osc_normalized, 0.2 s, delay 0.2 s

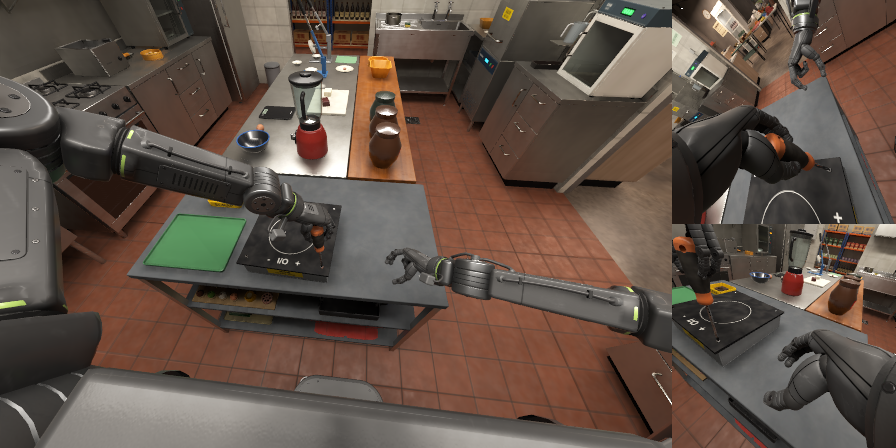R 417 -119 172, -10 51 -85, 98 21 1, 44, tips 13 11 105, 20 68 105, 6 68 105, -8 34 55, -18 33 50. L 452 84 251, 0 1 -100, -40 92 1, 25, tips 12 -19 104, 20 -56 105, 4 -57 105, -9 -36 47, -18 -35 43. Base. Head 6 52. Camera 128 6 722, 62 6 -78, 10 -99 0

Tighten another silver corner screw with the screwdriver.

[0.000, 0.005, 0.001, 0.000, 0.000, 0.000, -0.09, 0.000, 0.000, 0.000, 0.000, 0.000, 0.000, 0.000, 0.000, 0.000, 0.000, 0.000, 0.000, 0.000, 0.000, 0.000, -0.002, 0.009, 0.000, 0.001, 0.001, -0.489, 0.75, 0.000, 0.000, 0.000, 0.000, 0.000, 0.000, 0.000, 0.000, 0.000, 0.000, 0.000, 0.000, 0.000, 0.000, 0.000, 0.000, 0.000, 0.000, 0.000, 0.000]
